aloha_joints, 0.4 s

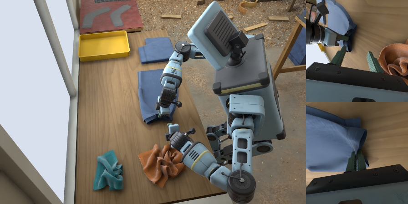R joints 120 -8 -101 83 -100 83 69, 464 115 49, 20 -6 -98, -38 92 -13, 5. L joints 110 95 -93 136 -68 40 -131, 378 267 121, 30 -68 -66, -27 61 -75, 60. Torso joints 380. Base. Camera 307 1010 1198, 14 -64 -75, -98 -22 0
[1.917, 1.664, -1.616, 2.370, -1.186, 0.694, -2.293, 0.55, 2.086, -0.143, -1.760, 1.440, -1.740, 1.447, 1.211, 0.04, 0.380, 0.000, 0.000, 0.000]

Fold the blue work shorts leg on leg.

[1.917, 1.662, -1.617, 2.367, -1.183, 0.696, -2.297, 0.55, 2.082, -0.141, -1.764, 1.441, -1.744, 1.442, 1.211, 0.00, 0.380, 0.000, 0.000, 0.000]
